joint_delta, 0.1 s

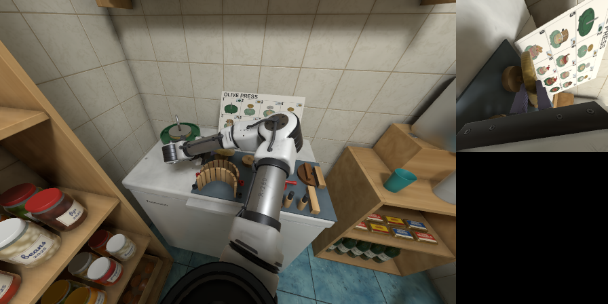R joints 37 110 -109 114 51 -103 37, 800 -30 92, 56 -68 -47, 30 -36 88, 17. Torso joints 599. Base. Head -8 41. Camera 254 -12 549, 75 -11 -65, -14 -99 0

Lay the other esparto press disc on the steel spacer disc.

R500532516505493501476483 B500500500
